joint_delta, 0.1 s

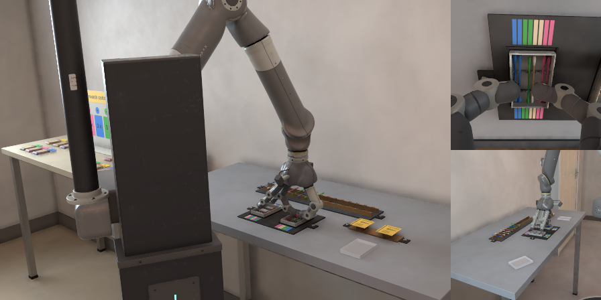R joints 67 34 -14 123 14 29 -133, 143 -431 23, 2 0 -100, 89 46 2, 13, tips 0 -19 157, 30 125 157, 0 17 160, -30 125 157. Torso joints 755. Base. Camera -1118 135 580, 93 -26 -24, -28 -96 -5

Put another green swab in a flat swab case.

R496490496494489522500501t500500500i500500500m500500500r500500500 B500500500
